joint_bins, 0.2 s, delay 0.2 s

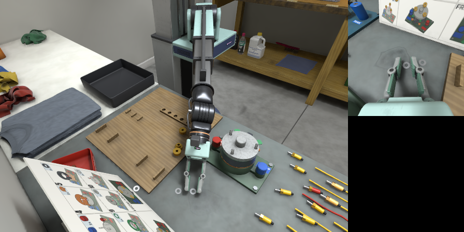R joints 53 83 129 129 -12 -24 -166, 575 -743 21, 44 -74 -50, -86 -51 0, 23. Torso joints 546. Camera 762 -977 581, -53 51 -68, 73 68 -6

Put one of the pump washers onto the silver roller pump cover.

128 128 128 128 128 128 128 61 128
